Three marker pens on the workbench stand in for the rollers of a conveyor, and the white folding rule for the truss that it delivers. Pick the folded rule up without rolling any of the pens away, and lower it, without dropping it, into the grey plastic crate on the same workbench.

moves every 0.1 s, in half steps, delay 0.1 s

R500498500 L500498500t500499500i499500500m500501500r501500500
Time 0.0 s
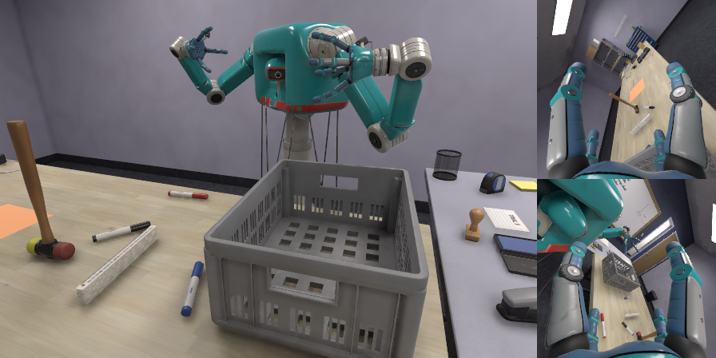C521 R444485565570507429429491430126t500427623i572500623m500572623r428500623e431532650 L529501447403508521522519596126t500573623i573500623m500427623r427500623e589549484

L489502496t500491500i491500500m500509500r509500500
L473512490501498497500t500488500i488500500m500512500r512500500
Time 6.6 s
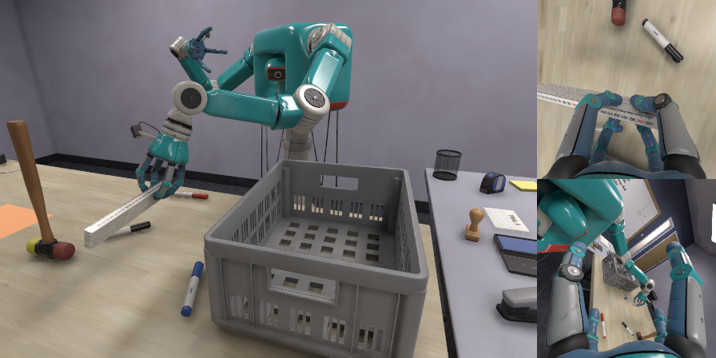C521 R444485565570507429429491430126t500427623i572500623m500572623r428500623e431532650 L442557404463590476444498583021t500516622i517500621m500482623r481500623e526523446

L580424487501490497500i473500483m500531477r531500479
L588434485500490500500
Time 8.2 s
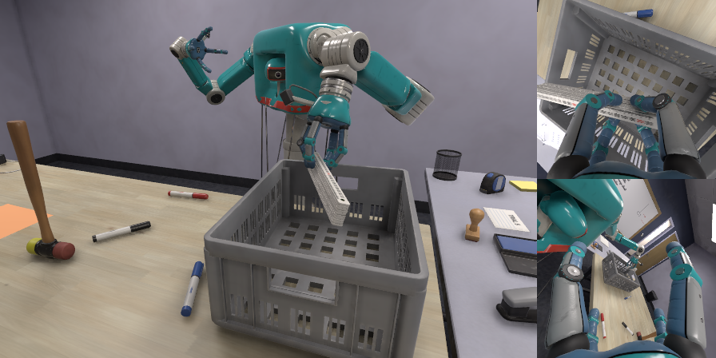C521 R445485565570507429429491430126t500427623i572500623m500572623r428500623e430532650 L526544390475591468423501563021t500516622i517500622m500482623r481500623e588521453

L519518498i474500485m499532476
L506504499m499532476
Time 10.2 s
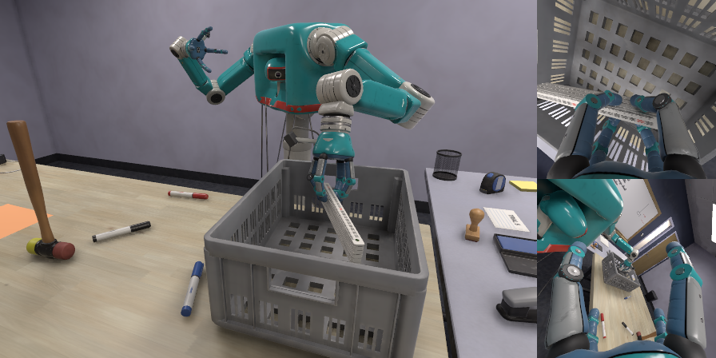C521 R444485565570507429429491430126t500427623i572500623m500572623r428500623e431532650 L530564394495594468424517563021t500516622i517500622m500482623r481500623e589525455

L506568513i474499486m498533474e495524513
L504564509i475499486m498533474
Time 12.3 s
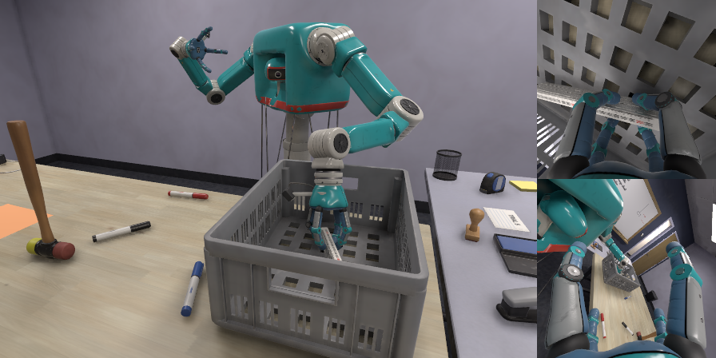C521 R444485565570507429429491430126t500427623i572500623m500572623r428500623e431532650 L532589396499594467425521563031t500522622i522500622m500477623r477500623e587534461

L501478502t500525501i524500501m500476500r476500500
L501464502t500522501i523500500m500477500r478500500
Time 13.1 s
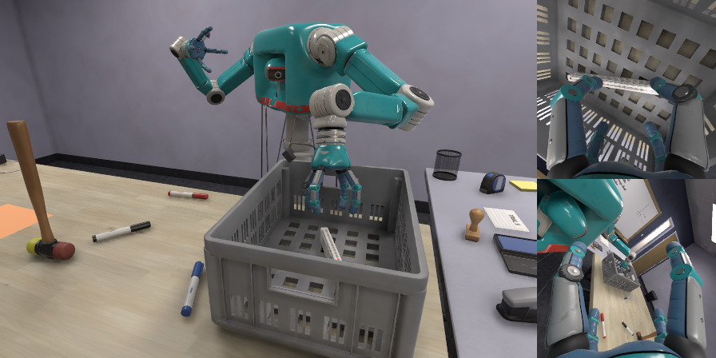C521 R444485565570507429429491430126t500427623i572500623m500572623r428500623e431532650 L532561397499594467425521563085t500549623i549500623m500451623r451500623e591524456

L501394511
L503396512e512434474
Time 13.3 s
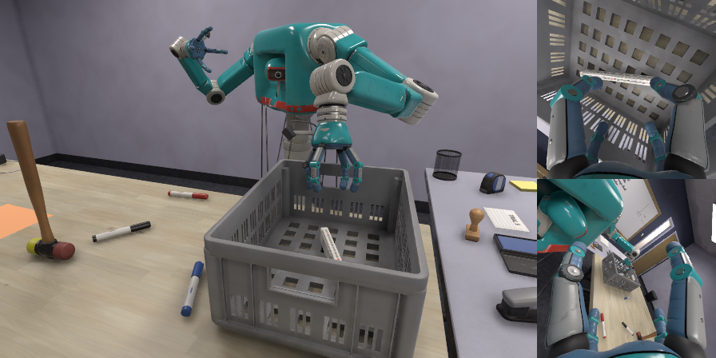C521 R444485565570507429429491430126t500427623i572500623m500572623r428500623e431532650 L532550398499594467425521563085t500549623i549500623m500451623r451500623e591519453

L503404512e520408473
L503416512e519408478
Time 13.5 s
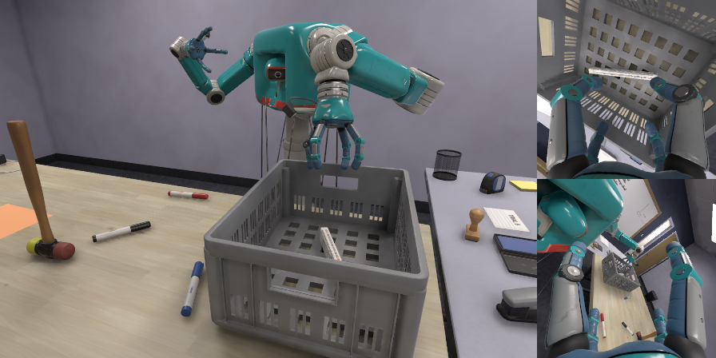C521 R444485565570507429429491430126t500427623i572500623m500572623r428500623e431532650 L532539400499594467425521563085t500549623i549500623m500451623r451500623e593509450

L501436511e509438487
L501460506e501470493
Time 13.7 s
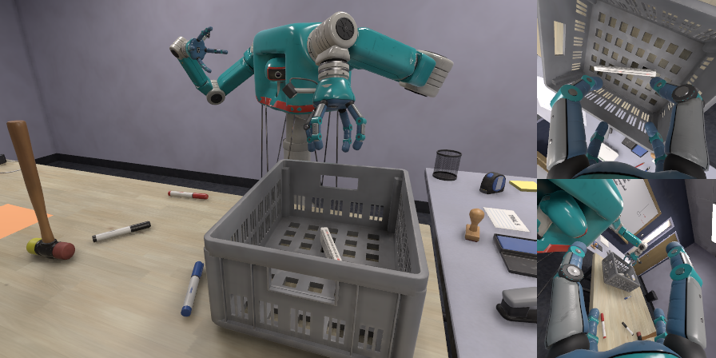C521 R444485565570507429429491430126t500427623i572500623m500572623r428500623e431532650 L532532401499594467425521563085t500549623i549500623m500451623r451500623e595502449

L501482502
hold
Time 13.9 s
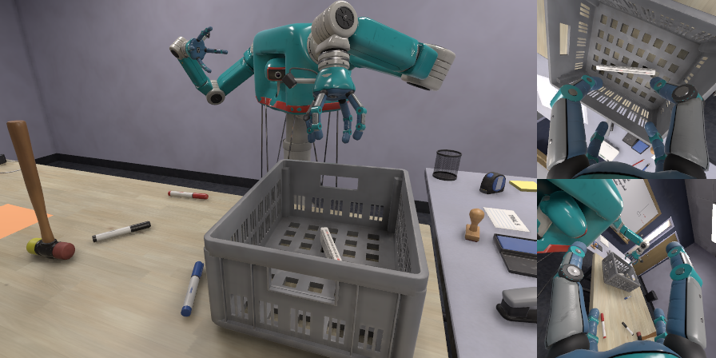C521 R444485565570507429429491430126t500427623i572500623m500572623r428500623e430532650 L532530401499594467425521563085t500549623i549500623m500451623r451500623e595501449

hold
hold
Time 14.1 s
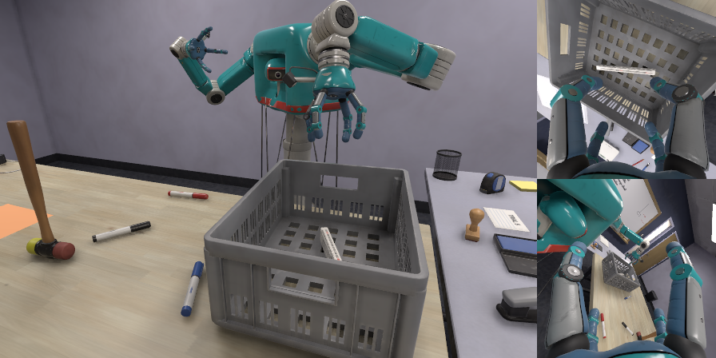C521 R444485565570507429429491430126t500427623i572500623m500572623r428500623e430532650 L532530401499594467425521563085t500549623i549500623m500451623r451500623e595501449

hold
hold
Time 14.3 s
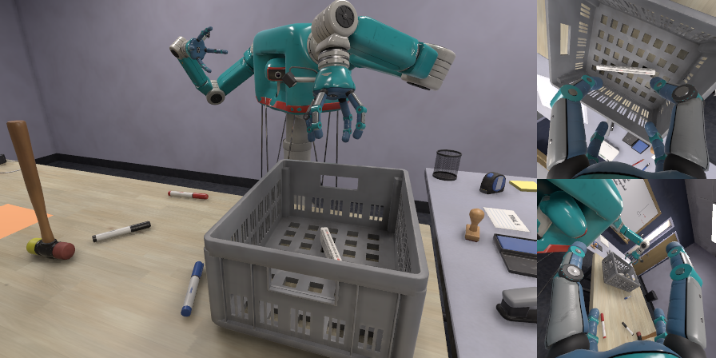C521 R444485565570507429429491430126t500427623i572500623m500572623r428500623e430532650 L532530401499594467425521563085t500549623i549500623m500451623r451500623e595501448

hold
hold
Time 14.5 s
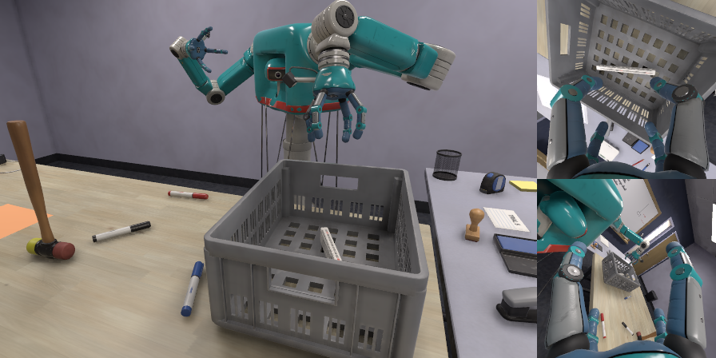C521 R444485565570507429429491430126t500427623i572500623m500572623r428500623e430532650 L532530401499594467425521563085t500549623i549500623m500451623r451500623e595501449

hold
hold
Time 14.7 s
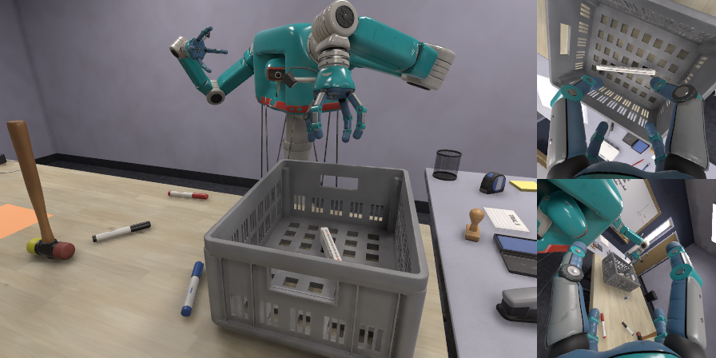C521 R444485565570507429429491430126t500427623i572500623m500572623r428500623e430532650 L532530401499594467425521563085t500549623i549500623m500451623r451500623e595501449

done
